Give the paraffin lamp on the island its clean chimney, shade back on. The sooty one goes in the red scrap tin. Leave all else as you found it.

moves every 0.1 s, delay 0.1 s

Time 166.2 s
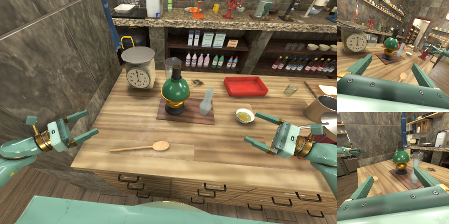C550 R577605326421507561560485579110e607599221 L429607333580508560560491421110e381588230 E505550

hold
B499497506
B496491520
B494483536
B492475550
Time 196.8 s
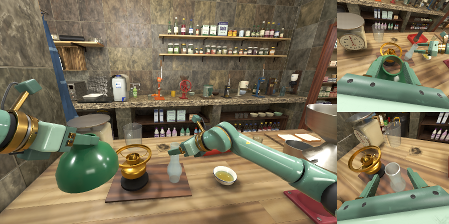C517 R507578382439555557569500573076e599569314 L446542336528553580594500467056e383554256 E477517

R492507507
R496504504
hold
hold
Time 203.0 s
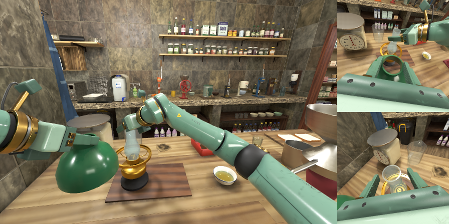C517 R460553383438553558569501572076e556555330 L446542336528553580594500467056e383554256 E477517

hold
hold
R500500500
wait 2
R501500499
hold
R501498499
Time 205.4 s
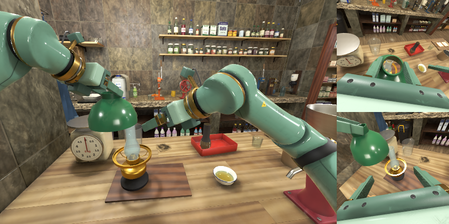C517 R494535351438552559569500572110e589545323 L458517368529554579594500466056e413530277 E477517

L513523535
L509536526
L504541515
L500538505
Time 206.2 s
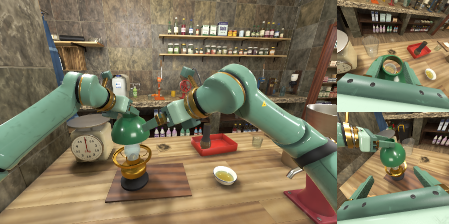C517 R494535351438553558569501572110e589545323 L463540383528553580594500467056e420544281 E477517

hold
hold
hold
L500504499
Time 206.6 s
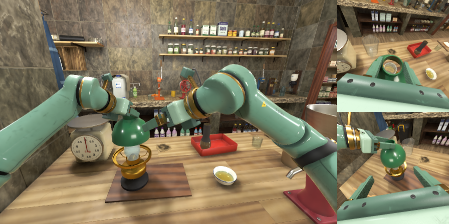C517 R494535351438553558569501572110e589545323 L463540383528553580594500467056e420544281 E477517

L499511498
L499519499
L499524500
L500528499
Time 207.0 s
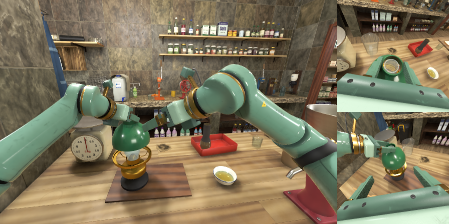C517 R494535351438553558569501572110e589545323 L463548383528553580594500467056e418550281 E477517

L500527499
L500521499
L500514499
L500510499
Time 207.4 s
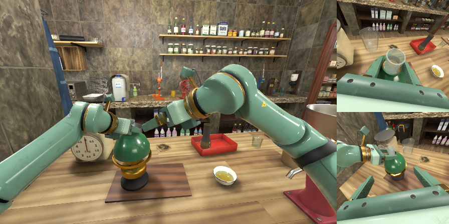C517 R494535351438553558569501572110e589545323 L463559383528553580594500467056e416556280 E477517

L500508499
L500507499
L500506499
hold
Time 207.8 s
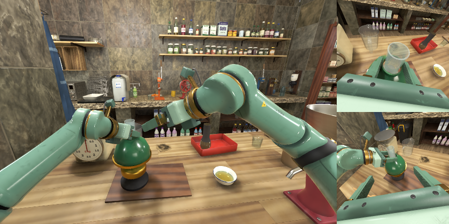C517 R494535351438553558569501572110e589545323 L463562383528553580594500467056e416559279 E477517

L500500499
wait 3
L500500500500500500528
hold
hold
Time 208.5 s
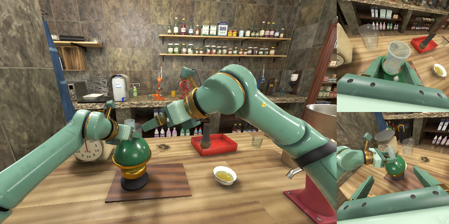C517 R494535351438553558569501572110e589546323 L463563383528553580594500467084e416559279 E477517

hold
L499497495
L497493489
L493486480500500500526
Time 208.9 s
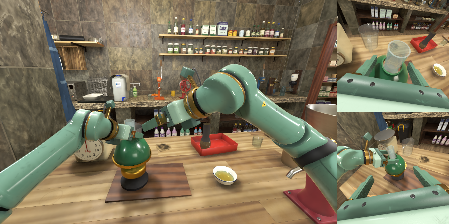C517 R494535351438553558569501572110e588545323 L462562382528553580594500467084e414559278 E477517

L490479470
L488473463
L486470460
L486469460
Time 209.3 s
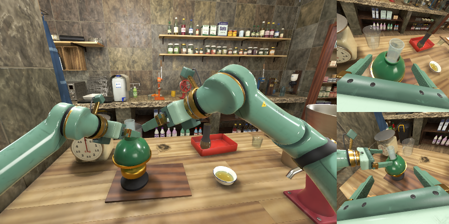C517 R494535351438553558569501573110e589546323 L457552368528553580594500467110e402555272 E477517

L488470463
L490476470
L493483479e490494492
L496490488
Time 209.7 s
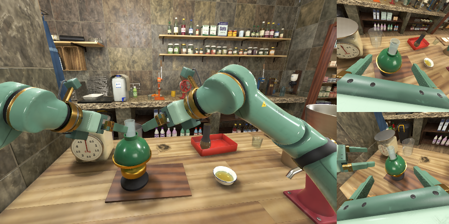C517 R494535351438552558569501573110e589546323 L452541354528553580594500467110e394551267 E477517

L499496495
hold
hold
hold
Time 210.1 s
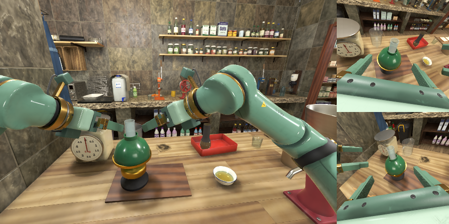C517 R494535351438553558569501572110e589546323 L452540352528553580594500467110e393550267 E477517

hold
hold
hold
hold
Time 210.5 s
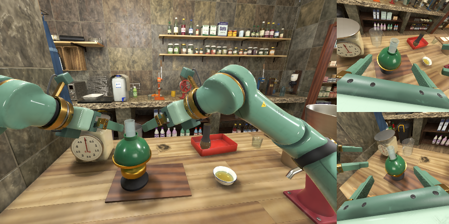C517 R494535351438553558569501572110e589546323 L452539352528553580594500467110e393550267 E477517

hold
hold
hold
hold
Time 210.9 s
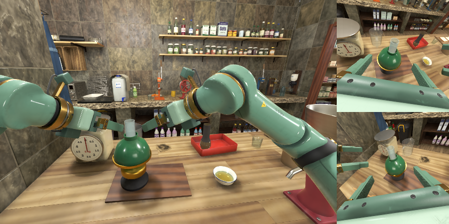C517 R494535351438553558569501572110e589546323 L452539352528553580594500467110e393550267 E477517

done
